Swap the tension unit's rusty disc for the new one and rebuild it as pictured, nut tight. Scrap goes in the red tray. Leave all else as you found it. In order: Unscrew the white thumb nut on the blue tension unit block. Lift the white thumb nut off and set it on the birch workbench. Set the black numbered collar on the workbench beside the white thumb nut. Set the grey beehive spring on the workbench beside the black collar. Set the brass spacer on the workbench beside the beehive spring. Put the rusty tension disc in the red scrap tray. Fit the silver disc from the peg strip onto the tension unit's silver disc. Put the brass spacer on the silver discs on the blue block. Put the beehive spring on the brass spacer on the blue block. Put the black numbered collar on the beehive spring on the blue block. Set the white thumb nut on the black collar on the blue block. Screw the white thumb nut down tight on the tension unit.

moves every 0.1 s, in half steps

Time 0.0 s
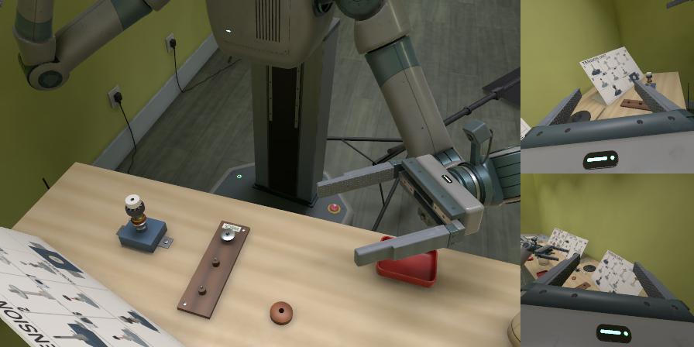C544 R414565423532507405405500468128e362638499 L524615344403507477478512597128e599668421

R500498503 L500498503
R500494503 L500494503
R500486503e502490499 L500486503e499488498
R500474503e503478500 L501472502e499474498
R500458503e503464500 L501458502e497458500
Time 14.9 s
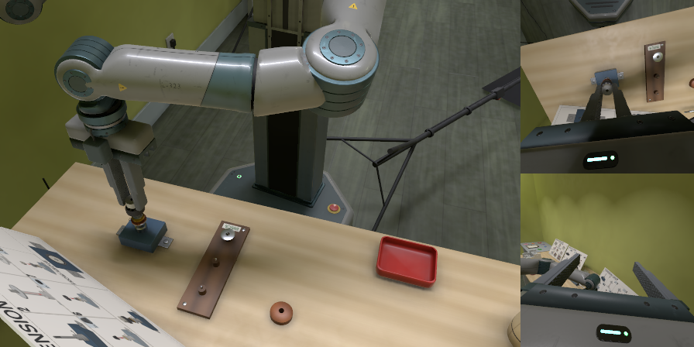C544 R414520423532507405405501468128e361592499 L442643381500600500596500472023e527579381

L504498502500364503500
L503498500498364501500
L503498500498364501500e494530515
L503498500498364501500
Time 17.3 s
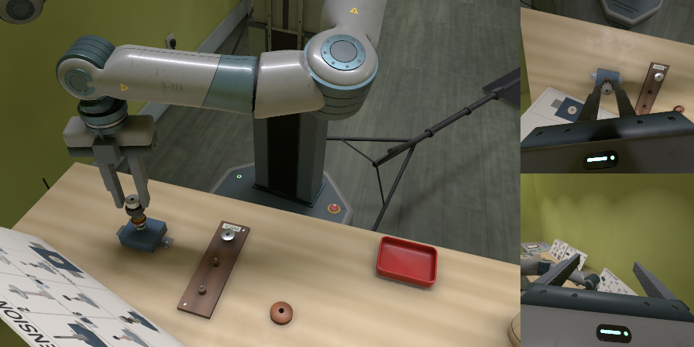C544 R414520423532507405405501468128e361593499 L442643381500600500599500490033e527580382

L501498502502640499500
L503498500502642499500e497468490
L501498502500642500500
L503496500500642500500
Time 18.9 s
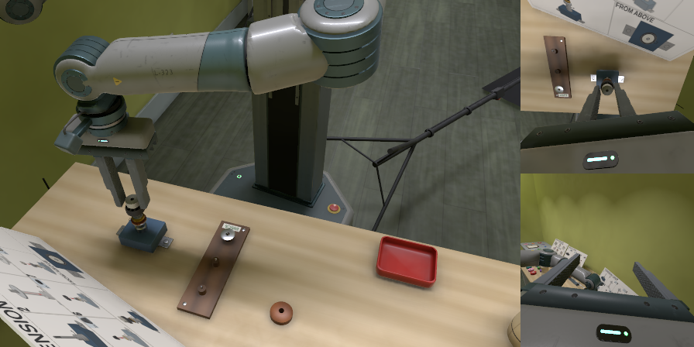C544 R414520423532507405405501468128e361593499 L442643381501600500403501524033e526564377

L504498502500642500500
L504496502500640500500e496484498
L501498502501640502500
L503498500501634502500
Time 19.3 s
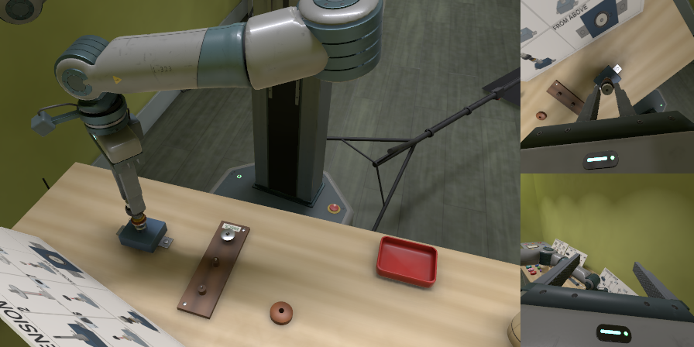C544 R414520423532507405405501468128e361592499 L442643381500600500451500587033e526561377

L503498500500596500500
L503498500500552500500
hold
L501498502500504500467
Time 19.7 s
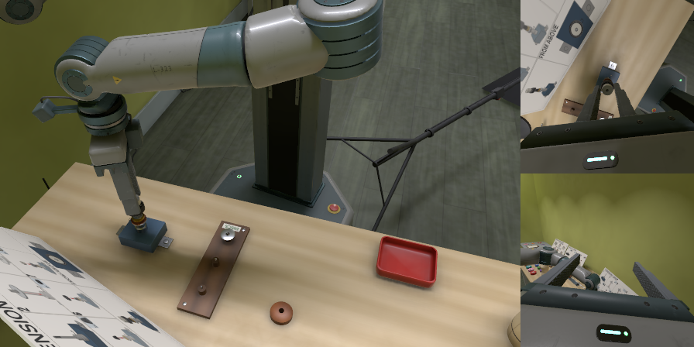C544 R414520423532507405405501468128e361592499 L442643381500600500482500598033e526561377

hold
hold
hold
L503498500500492500500
L503498500500456500500e498500501
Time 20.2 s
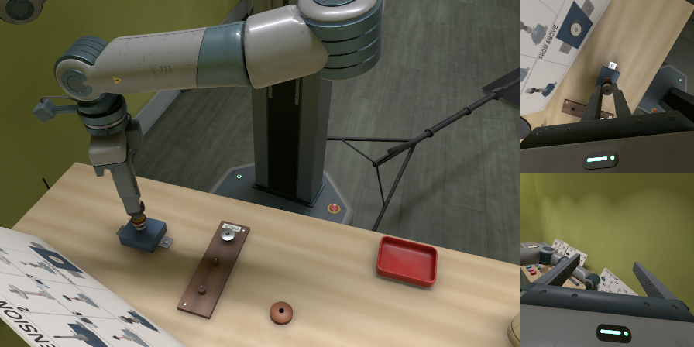C544 R414520423532507405405501468128e361592499 L442643381500600500481500598024e526561377

L503498500500414500500
L503496500500382500500
L503496500498370501500
L503496500498366501500e500514503
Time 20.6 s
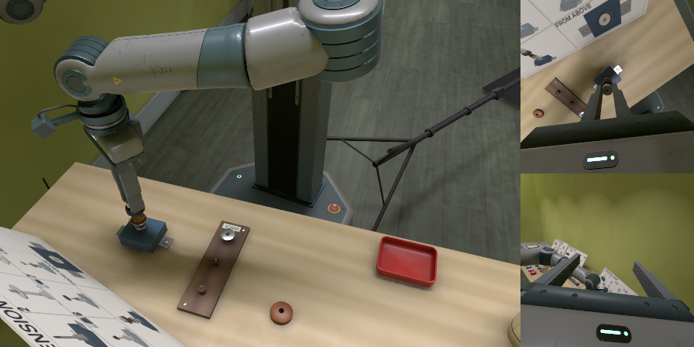C544 R414520423532507405405501468128e361593499 L442643381500600500439500579024e526562377

L503496500498364501500
L503496500498364501500
L503496500498366501500
L503496500500366500500e498514504
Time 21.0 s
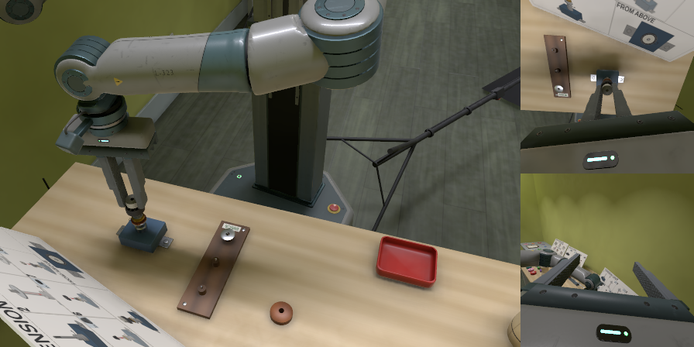C544 R414520423532507405405501468128e361592499 L442643381500600500400500503024e526565377

L503496500500366500500
L503496500500364500500
L503496500498364501500
L503496500498364501500e501518504
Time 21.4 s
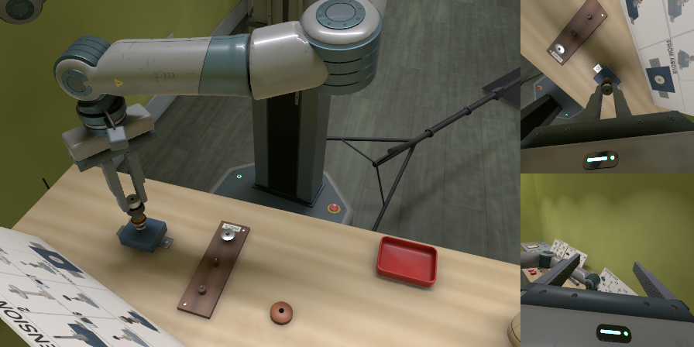C544 R414520423532507405405501468128e361592499 L442643381500600500427500432024e527568378

L503496500498366501500
L503496500498366501500
L503496500498366501500
L503494500498364501500e498520507
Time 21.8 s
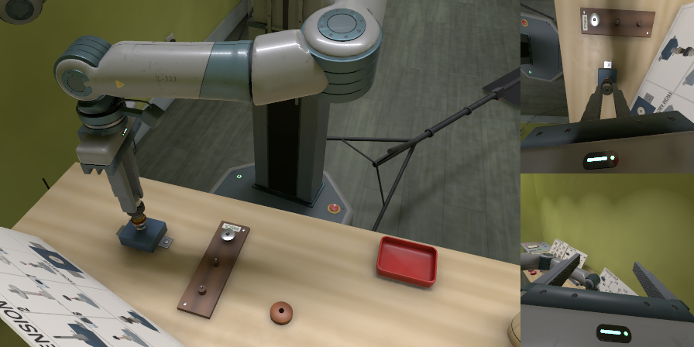C544 R414520423532507405405501468128e361592499 L442643381500600500496500400024e527571379

L503494500498364501500
L504494502498364501500
L504494502498366501500e499524508
L504494502498366501500
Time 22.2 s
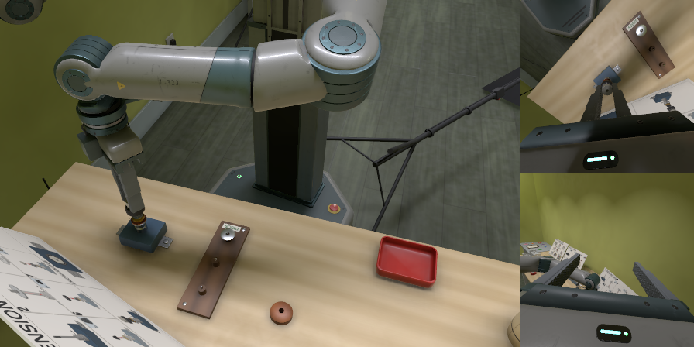C544 R414520423532507405405501468128e361592499 L442643381500600500568500426024e527575380

L504494502500366500500e496520508
L503494500500364500500
L503494500501364502500
L503494500500366503500
